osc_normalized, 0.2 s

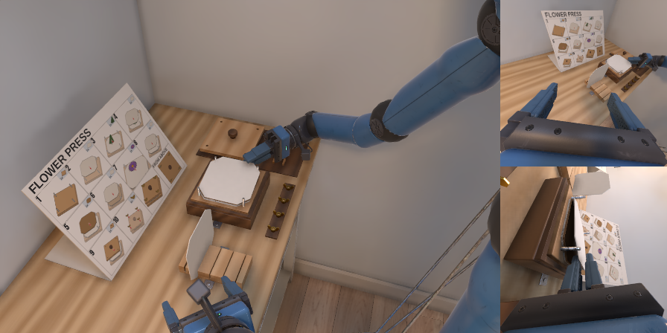R 561 -328 887, 64 75 -14, 0 19 98, 12. L 472 206 1073, 61 -61 -50, -71 -71 0, 94. Base. Camera 265 556 1757, 23 -68 -69, -95 -31 0

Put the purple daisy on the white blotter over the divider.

[-0.027, -0.096, 0.082, -0.102, 0.008, -0.008, 0.74, 0.000, 0.000, 0.000, 0.000, 0.000, 0.000, -1.00, 0.000, 0.000, 0.000]
